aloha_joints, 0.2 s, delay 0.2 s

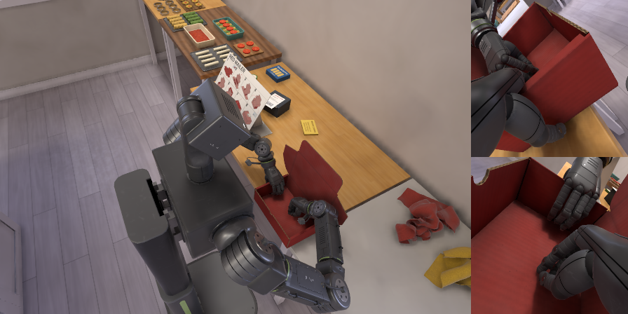R joints 41 29 -69 89 83 -55 -39, 414 -1 834, -19 10 -98, 10 99 8, 0, tips 13 34 101, 19 41 105, 3 37 102, -10 38 99, -23 44 92. L joints 39 53 -71 106 87 -46 -51, 395 131 844, 1 -6 -100, -6 100 -6, 27, tips 13 -22 104, 17 -60 105, 3 -62 105, -10 -76 102, -23 -63 92. Torso joints 792. Base. Camera -66 -405 1884, 30 57 -77, 89 -46 1
[0.686, 0.933, -1.232, 1.847, 1.516, -0.806, -0.894, 0.33, 0.013, -0.022, 0.104, 0.017, -0.060, 0.105, 0.003, -0.062, 0.105, -0.010, -0.076, 0.102, -0.023, -0.063, 0.092, 0.721, 0.510, -1.201, 1.560, 1.454, -0.958, -0.682, 0.00, 0.013, 0.034, 0.101, 0.019, 0.041, 0.105, 0.003, 0.037, 0.102, -0.010, 0.038, 0.099, -0.023, 0.044, 0.092, 0.792, 0.000, 0.000, 0.000]

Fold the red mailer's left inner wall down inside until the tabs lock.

[0.688, 0.932, -1.231, 1.846, 1.517, -0.809, -0.894, 0.26, 0.013, -0.019, 0.104, 0.017, -0.052, 0.105, 0.003, -0.053, 0.106, -0.011, -0.068, 0.102, -0.023, -0.055, 0.092, 0.711, 0.506, -1.204, 1.538, 1.467, -0.959, -0.700, 0.00, 0.012, 0.035, 0.101, 0.018, 0.039, 0.104, 0.002, 0.041, 0.106, -0.011, 0.043, 0.102, -0.023, 0.044, 0.092, 0.791, 0.000, 0.000, 0.000]
